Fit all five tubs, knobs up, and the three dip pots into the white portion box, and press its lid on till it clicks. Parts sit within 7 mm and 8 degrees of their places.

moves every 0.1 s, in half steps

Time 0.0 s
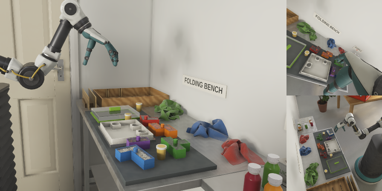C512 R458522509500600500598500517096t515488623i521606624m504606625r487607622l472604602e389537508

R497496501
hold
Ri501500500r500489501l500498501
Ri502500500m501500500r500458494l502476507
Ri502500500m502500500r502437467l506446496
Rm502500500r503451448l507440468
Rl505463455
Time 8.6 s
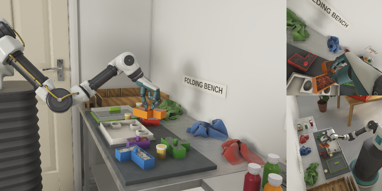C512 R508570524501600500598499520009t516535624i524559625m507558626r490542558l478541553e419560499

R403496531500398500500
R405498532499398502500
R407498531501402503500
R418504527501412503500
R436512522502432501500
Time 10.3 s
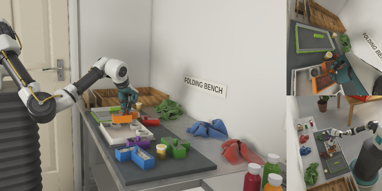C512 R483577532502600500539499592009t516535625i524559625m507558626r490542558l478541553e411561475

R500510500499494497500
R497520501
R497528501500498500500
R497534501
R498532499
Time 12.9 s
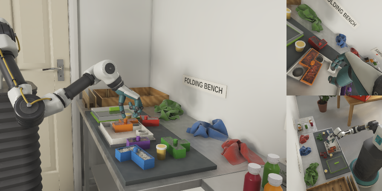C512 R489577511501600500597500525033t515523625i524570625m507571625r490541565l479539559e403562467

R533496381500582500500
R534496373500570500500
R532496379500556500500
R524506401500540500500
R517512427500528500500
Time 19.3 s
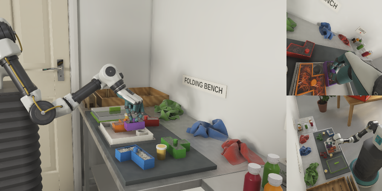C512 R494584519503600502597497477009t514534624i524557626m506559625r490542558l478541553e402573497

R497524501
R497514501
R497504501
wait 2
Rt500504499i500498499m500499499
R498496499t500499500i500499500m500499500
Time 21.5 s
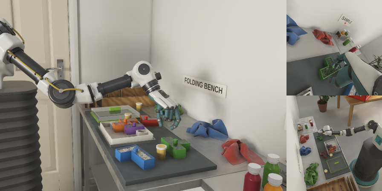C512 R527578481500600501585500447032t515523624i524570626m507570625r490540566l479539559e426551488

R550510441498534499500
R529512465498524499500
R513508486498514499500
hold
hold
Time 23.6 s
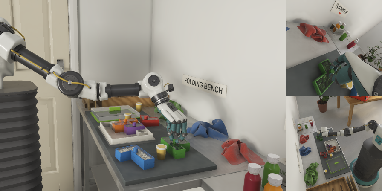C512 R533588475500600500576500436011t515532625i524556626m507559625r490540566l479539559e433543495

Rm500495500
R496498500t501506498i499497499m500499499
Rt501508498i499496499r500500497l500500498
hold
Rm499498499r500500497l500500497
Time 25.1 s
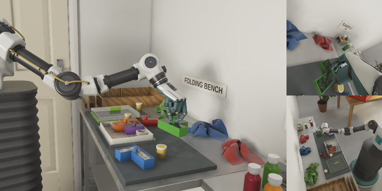C512 R532570482500600500593500463009t515533624i524556626m506558625r490542559l478541553e431544489

R448496562500410500500l500501499
R433496558500406500500
R419496549500408500500
R406496544502410501500
R398496538502416501500
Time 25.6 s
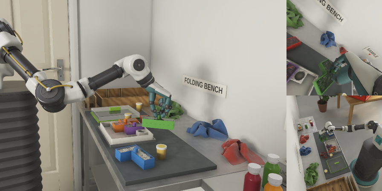C512 R516570495501600499593500536009t515533624i524556626m506558625r490542558l478541552e420549469

R392494531502422501500
R400502523502436501500
R418512516502452501500
R448524510504470502500
R472530505501484503500
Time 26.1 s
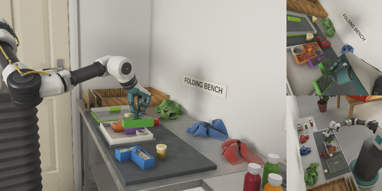C512 R496573500501600499566499575009t515533624i524556626m506558625r490542558l478541552e410537446

R490526502501494503500
R497514503
hold
hold
hold
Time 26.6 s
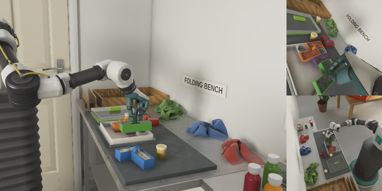C512 R495577500500600500564500577009t515533624i524556626m506558625r490542558l478541552e409538446

hold
hold
R500496500
hold
R499496502
hold
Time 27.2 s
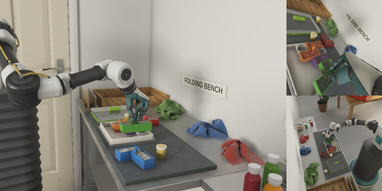C512 R495577500500600500564500577009t515533624i524556626m506558625r490542558l478541552e409538447

hold
R497498501502498496500
R498500499
R498504499502498496500
R500510500
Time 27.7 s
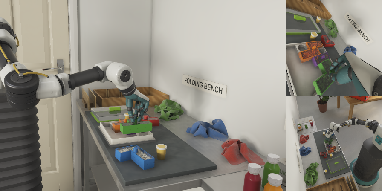C512 R495578500502600501563498578009t515533624i524556626m506558625r490542558l478541552e408538446

R499520502501500498500
R497528501
R497532501
R497532501t501507498i498494497r500501499
R497524501
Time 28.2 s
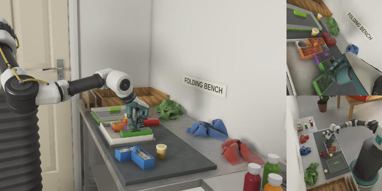C512 R495585500502600501563497578009t514533625i523555625m506558625r490543557l478542552e407543448

R497514501
R497504501
hold
hold
Rt501505499i500496499m500498499
Rt500502500i500499500m500499500
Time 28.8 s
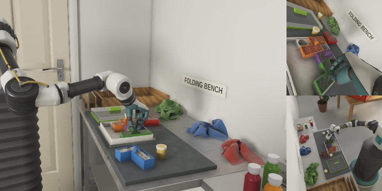C512 R495587500503600501563497578009t514533624i523556625m506558625r490543557l478542552e406544449

R499494502t500499500i500501500m500501500
R499490502t500497500i500503500m500503500
R497478501t500495500i500505500m500505500
R497464503t501484500i499516500m500517500r500500502l500500502
R497452512t501482500i500521500m500519500r500497504l501498505
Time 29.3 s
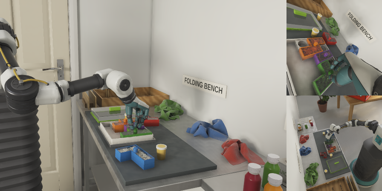C512 R495584500503600501563497578024t514526625i524563626m506566626r490543558l478542553e407542448

R499450526i500518500m500516500r500499503l500499504
R500464555r500500502l500500503
R501482588500502500500r500500502l500500502
R503494617
R504496633499502502500r500500502
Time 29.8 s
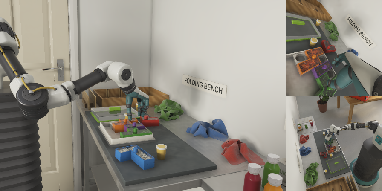C512 R495578515503600502564497577055t515512625i524581626m506581626r490541562l478540558e411553463

R506496640r500500502l501500501
R505498642499502502500r500500502
R503496641r500500502l501499501
R501496641498502499500
R502496639498502499500r500499501
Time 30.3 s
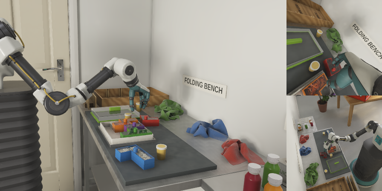C512 R497577549501600501565499576055t515512625i524581626m506581626r490541565l479539559e415564506

R501496641r500499501
R503496641500502500500
R503496641
R503496641500502500500
R503496641
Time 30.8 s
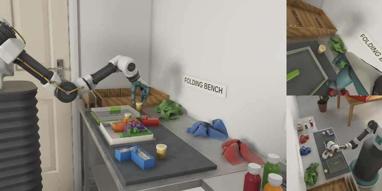C512 R498577582500600500566500575055t515512625i524581626m506581626r490540566l479539559e414555537

R503496637498504499500
R502498628
R501506601
R501512572
R501512538
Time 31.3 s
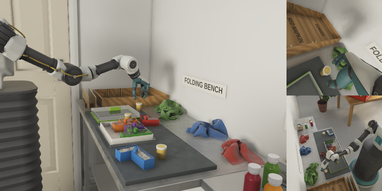C512 R499579610500600499567501575055t515512625i524581626m506581626r490540566l479539559e415539553

R500506515
R499500502
hold
hold
R496508498502502501500t500505500i500495500m500495500
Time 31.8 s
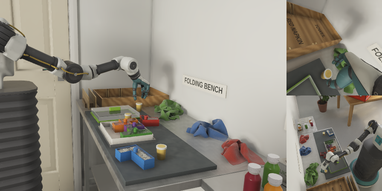C512 R499580612500600500567500574055t515512625i524581626m506581626r490540566l479539559e416538554

R497518497
R497528497i500495500m500495500
R499530497t500504500i500494500m500494500
R498530499t500505500i500494500m500494500
R498522499501500498500i500494500m500494500
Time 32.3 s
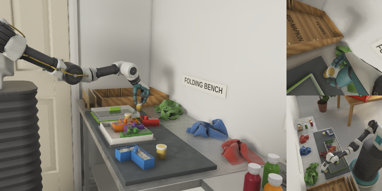C512 R500587611499600500568500574037t515519625i524571626m506572626r490540566l479539559e416539553

R497510501t500505500i500494500m500494500
Rt500505500i500494500m500494500
Rt500501500i500499500m500494500
R496498500t500504499i500497499m500499499
Rt500509498i499495498m500498498r500500499l500500499
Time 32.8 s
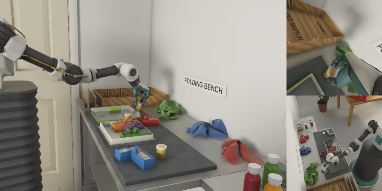C512 R500588612500600501568499574032t515521625i524568626m506567626r490540566l479539559e415540553

Rr500500497l500500497
Ri499496499
R497488501t501507499r500500497l501500497
R497476501r500500497
R497452501
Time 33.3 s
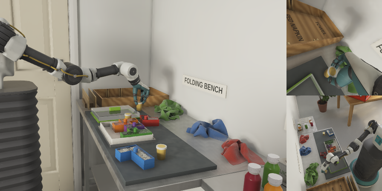C512 R500586612500600501568499574031t515522625i524568625m506567625r490540561l479539555e415540553

R497428501i500495499r500501498l500501498
R497416492
R496420479
R494442454r499501499l500501499
R494466425
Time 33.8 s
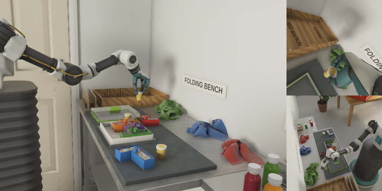C512 R499570606501600501568499574031t515522625i524568625m506567625r490541559l479541553e415540553

R493486398
R492496380t502509498i499495499m500497499r500501499
R489498371t502510498i499494499m500496499r500501498l500500499
R489498366499500502500
R489496366r500501498l500501498
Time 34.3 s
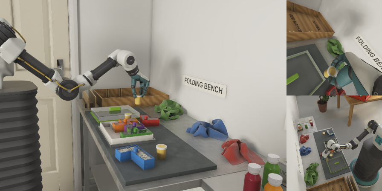C512 R498570577500600501568499574030t516522624i524568626m506567625r490542558l478541552e415555536

R490496364
R491498367
R491498367
R491496371t500508499
R491496376t500507499i499495499m500498500l501499501
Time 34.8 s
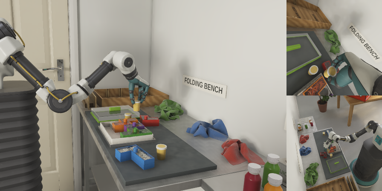C512 R496570544500600501568499574031t515522625i524568626m506566625r490543556l478542551e417562506

R491504397r500500501
R492518424
R494528458m500497499r500499501l500500501
R497532481
R499528497
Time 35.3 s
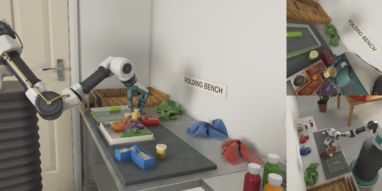C512 R495576531500600501568500574031t515522625i524568626m506567626r490542558l478541552e414561484

R498516499
hold
hold
R497496501
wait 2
R499498502500498500500
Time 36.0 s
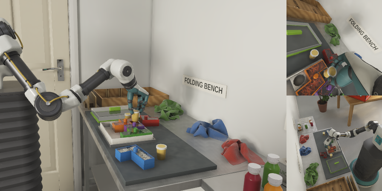C512 R495577531500600501568500574031t515522625i524568626m506567626r490542558l478541552e413562484

R500500500
R500504500
R498510499
R497520501
R497528501
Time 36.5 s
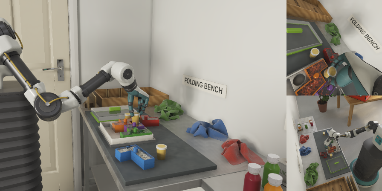C512 R496581531499600501567500574031t515522625i524568626m506567626r490542558l478541552e413563484

R497532501
R497530501
R497522501
R497514501
hold
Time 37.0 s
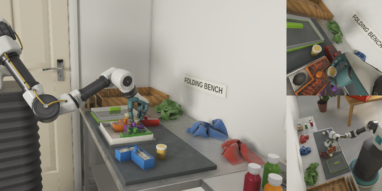C512 R496587531500600501567500574031t515522625i524568626m506567626r490542558l478541552e411565485

R497500501
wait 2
R497496501t501504499i500498499m500499499
Rt500501500i500500501m500500501
R497494501t500498500i500502500m500502500
R497490501t500496500i500504500m500504500
R497478501t500491500i500511499m500512499r500500502l500500502
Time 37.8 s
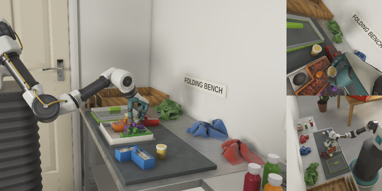C512 R496587531499600501567500574035t515519625i524570626m506569626r490542558l478541552e411565485

R497466501498500499500t500493500i500509500m500510500r500499504
R497466501t500498500r500499504l501498503
R497474501i500501500r500499505l501498503
Rr500499504l500500503
Rr500500502l500500503
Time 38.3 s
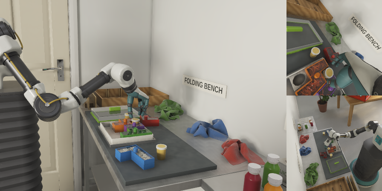C512 R496582531500600500567500574049t515515625i524579626m506579626r490540564l479539557e412563485

Rr500500502
Rr500500501
Rl500500501
R497492501
R497480501e499482497
R497462501501500498500e498464499
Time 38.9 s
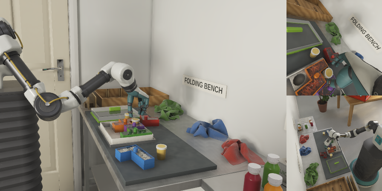C512 R496580531500600500567500574049t515515625i524579626m506579626r490540566l478539559e413563485

R497444501e498448499
R496436500e500444500
R497440501e501446503
R499448502e501448503
R499454502e499450502
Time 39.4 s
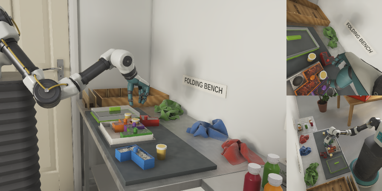C512 R496566531500600500567500574049t515515625i524579626m506579626r490540566l478539559e412550486

R497454501e497452501
R496456500e497452501
R496454500e497452501
R497460501e496454500
R497472501e496460500
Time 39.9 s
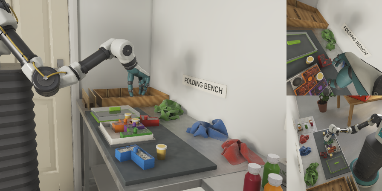C512 R496556531500600500567500574049t515515625i524579626m506579626r490540566l478539559e412539487

hold
hold
hold
hold
hold
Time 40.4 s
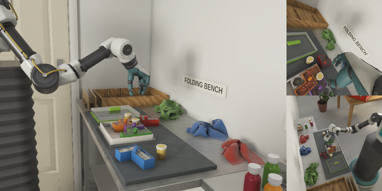C512 R496556531500600500567500574049t515515625i524579626m506579626r490540566l478539559e411537487

R504504511t500504500i500496500m500496500
R512520523t500505500i500495500m500495500
R526544544t500505500i500494500m500495500
R539564561t500505500i500495500m500495500
R544576568t500501500i500499500m500499500
